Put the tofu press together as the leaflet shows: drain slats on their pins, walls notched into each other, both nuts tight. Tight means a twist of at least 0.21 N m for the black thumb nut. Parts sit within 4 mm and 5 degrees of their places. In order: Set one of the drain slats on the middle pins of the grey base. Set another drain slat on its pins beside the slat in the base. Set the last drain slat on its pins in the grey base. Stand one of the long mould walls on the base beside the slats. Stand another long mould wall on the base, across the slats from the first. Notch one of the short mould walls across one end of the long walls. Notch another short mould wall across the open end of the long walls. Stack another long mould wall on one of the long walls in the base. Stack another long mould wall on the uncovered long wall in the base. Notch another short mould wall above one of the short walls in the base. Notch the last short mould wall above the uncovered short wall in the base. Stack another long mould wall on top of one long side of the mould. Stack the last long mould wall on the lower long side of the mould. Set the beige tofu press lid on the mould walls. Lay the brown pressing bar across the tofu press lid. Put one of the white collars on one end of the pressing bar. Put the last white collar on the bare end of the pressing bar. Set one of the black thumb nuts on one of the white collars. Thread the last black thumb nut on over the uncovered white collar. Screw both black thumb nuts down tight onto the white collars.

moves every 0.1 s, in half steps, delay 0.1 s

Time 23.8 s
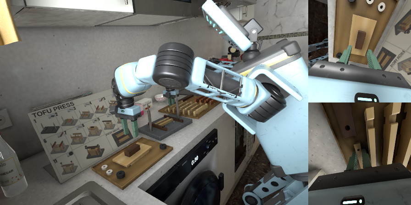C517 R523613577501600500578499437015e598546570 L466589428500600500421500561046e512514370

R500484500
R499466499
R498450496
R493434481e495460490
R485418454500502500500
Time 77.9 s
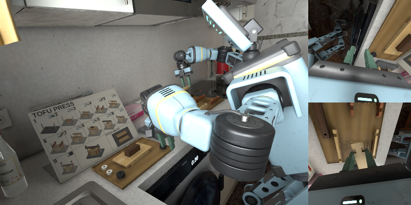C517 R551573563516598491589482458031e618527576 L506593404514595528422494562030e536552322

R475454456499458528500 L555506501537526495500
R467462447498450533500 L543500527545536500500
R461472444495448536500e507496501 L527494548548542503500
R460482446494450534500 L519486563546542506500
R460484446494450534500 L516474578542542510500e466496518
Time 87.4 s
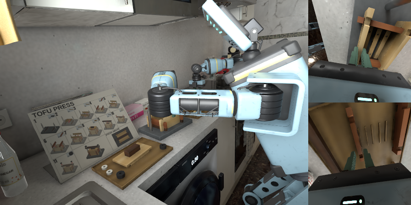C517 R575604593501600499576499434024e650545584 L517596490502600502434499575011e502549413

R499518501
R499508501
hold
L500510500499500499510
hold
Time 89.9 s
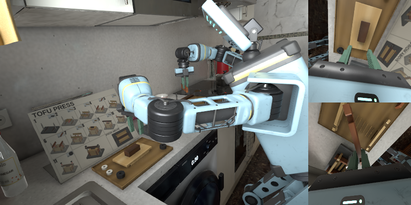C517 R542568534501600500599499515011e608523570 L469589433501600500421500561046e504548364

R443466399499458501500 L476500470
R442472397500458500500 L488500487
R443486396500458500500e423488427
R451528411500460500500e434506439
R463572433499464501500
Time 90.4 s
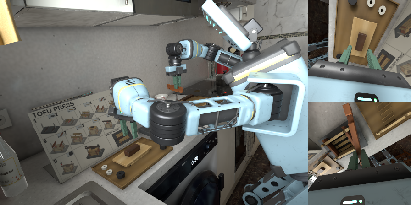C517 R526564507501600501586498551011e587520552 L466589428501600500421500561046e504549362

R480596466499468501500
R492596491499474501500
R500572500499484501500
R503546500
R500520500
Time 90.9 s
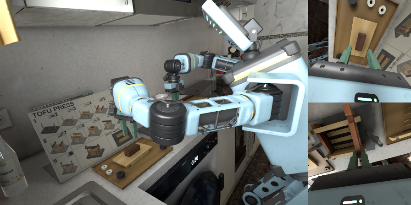C517 R524584503501600500574500567011e582531552 L466589428500600500421500561046e504549362

hold
hold
hold
R501504501501500499500
R503510503
R500514503
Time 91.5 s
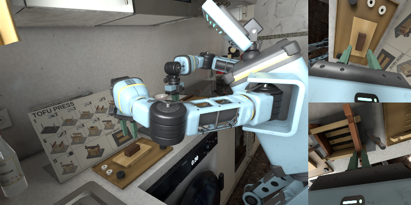C517 R524586503501600501574499567011e581532552 L466589428500600500421500561046e504549362

R499516501
R500516500
R501518499
R500518500
R501518501
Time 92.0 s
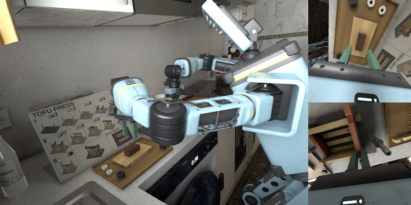C517 R524591503501600501574499567011e581534553 L466589428500600500421500561046e504549362

hold
hold
R500506500
hold
R500506500500498500510
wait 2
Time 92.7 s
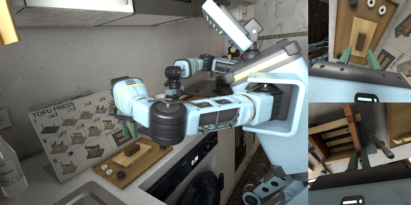C517 R524592503501600500574499568019e581535553 L466589428500600500421500561046e504549362

hold
R500496500
R500488500
R501476501e501482499
R506464505500502500500e507474498
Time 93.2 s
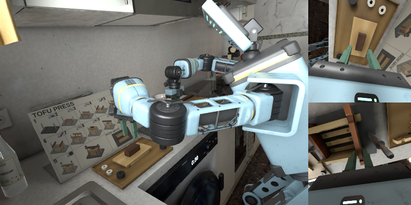C517 R524591503501600500573499568021e581535553 L466589428500600500421500561046e504549362

R516458512501508499507 Le500494500
R549478533501522499500
R580498552500534500500
R599516566499544499500
R600514568500550500500
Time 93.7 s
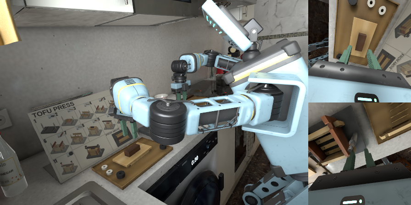C517 R539586513501600500587499549028e595530565 L466589428501600500421500561046e505548362

R599514566500552500500
R599514564499552499500e605504556
R597514565500552497500
R593514567501552499500
R588514573501554499500
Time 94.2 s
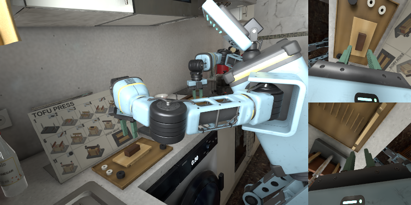C517 R565590531501600500600499503028e624533580 L466589428501600500421500561046e505548362

R583514579500554497500
R576514586500552497500
R572514593501552499500e621532506
R568514598501550499500
R563514601500548500500
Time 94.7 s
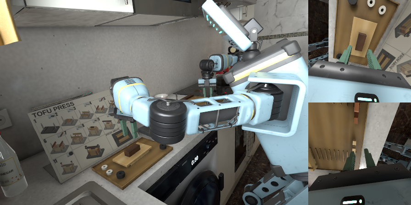C517 R584594551501600499591499459028e650540584 L466589428501600500421500561046e505548362

R557514596501542499500
R547510582501532499500
R533508559501518499500
R519504536
R508502515
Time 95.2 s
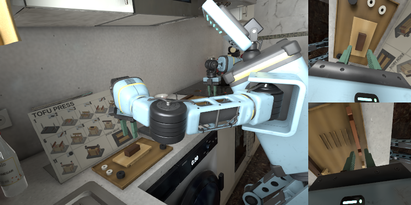C517 R597597572501600499576498434028e671549580 L466589428500600500421500561046e505548362

R502500507501500501500
hold
hold
R497512497
R497526495
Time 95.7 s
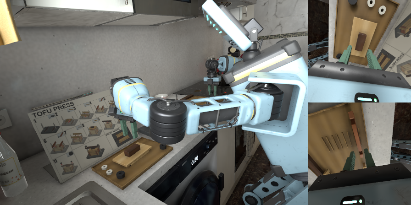C517 R597597573501600499576499434028e673550580 L466589428500600500421500561046e505548362

R498540496
R499544499
R500540500
R500530500500500500472
R500518500
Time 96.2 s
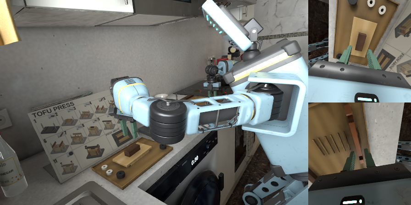C517 R597607573501600499576499435028e673551580 L466589428500600500421500561046e505548362

hold
hold
R500498500
R500488500
R499474499
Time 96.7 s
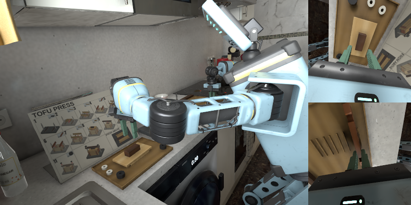C517 R597608573501600499576499435012e673552580 L466589428500600500421500561046e505548362

R496454496
R488436489500498500500
R468424469500488500500e458466511 Le499500501
R446418447501476499500
R426424429501470499500
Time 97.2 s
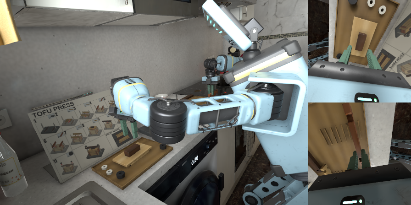C517 R590590566501600500581499442011e664545582 L466589428500600500421500561046e505548362

R413440417499468499500
R408452413497466500500e379438497
R408460411499464501500e382438486
R407464409499462501500
R407466409499462501500
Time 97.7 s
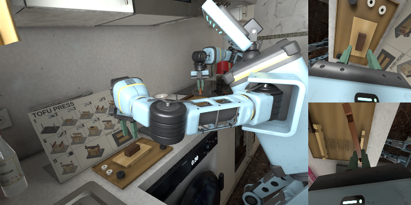C517 R569578546502600500595498467011e639532582 L466589428500600500421500561046e505548362

R407468412499462501500
R407468412499460501500e386466447
R410468412500460500500e394466438
R411466413501462501500
R408466413500462503500
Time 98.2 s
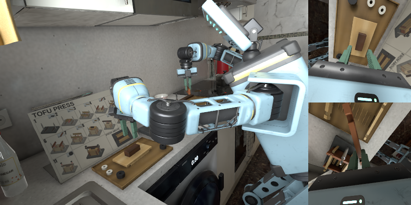C517 R541568520502600501600498507011e601521565 L466589428500600500421500561046e505548362

R407468415500462503500
R407468412499462501500
R405472411499462501500e417492394
R405486411501462501500e424498384
R407506412501464501500
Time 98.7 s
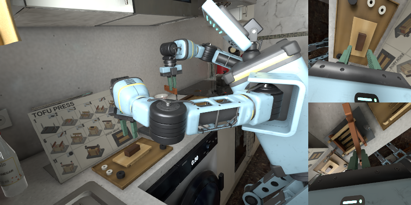C517 R516560496502600501591498542011e577519538 L466589428500600500421500561046e505548362

R416544423500466503500
R428578436500468503500
R452598460500472503500
R473600479500476503500
R488578495500486503500
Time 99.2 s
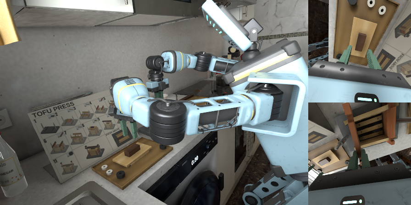C517 R500577481501600501577498564011e566529519 L466589428501600500421500561046e505548362

R496550499500494500500
R499522501 L500500500
hold
hold
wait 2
R500506503
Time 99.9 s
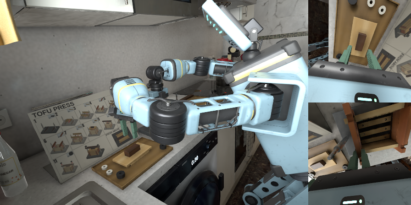C517 R499586480501600501574499567011e564535519 L466589428500600500421500561046e505548362

R499512504500500503500
R500518503
R501520501500500500500
R500522500
R500522500
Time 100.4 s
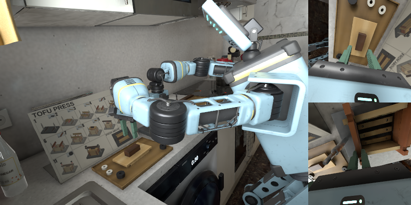C517 R500590481500600501574499567011e564537521 L466589428500600500421500561046e505548362

R499516501
hold
hold
hold
R499506501500500500510
hold
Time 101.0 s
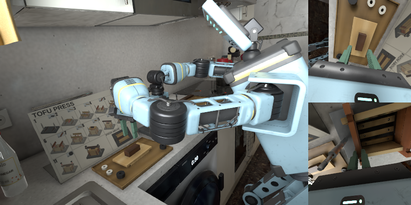C517 R499592481500600501574499567011e564538521 L466589428500600500421500561046e505548362

hold
hold
R501492499
R500482500
R503466503
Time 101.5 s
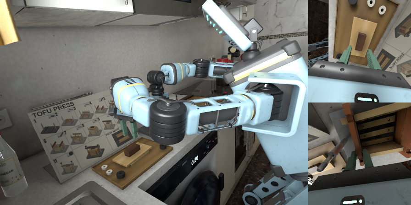C517 R499592481500600501574499567021e564538521 L466589428500600500421500561046e505548362

R509448505500502500500
R531448517500514500507
R563460532500530500500e537456573
R588478549500544500500
R601496555499552499500
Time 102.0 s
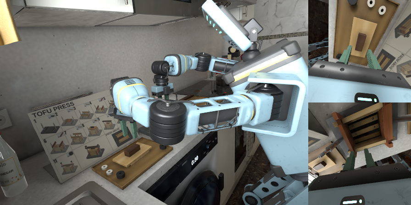C517 R509581486500600501583500556028e568531529 L466589428501600500421500561046e505548362

R604512558500558497500
R601520558500560497500
R597520559499560499500
R596520564499560499500e577490576
R591522570500560497500
